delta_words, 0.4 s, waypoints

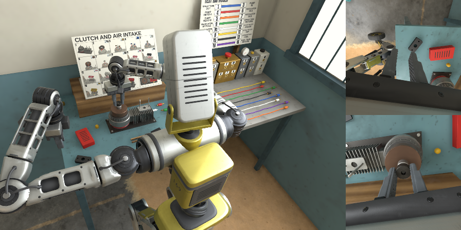R -183 784 893, 0 100 -1, -85 -1 -52, 26. L -337 718 574, 0 100 -1, -25 0 97, 23. Base. Camera 1696, 7 68 73, 99 -10 0

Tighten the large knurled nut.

R down 1 cw 53 close 26 L right 0 B500500500
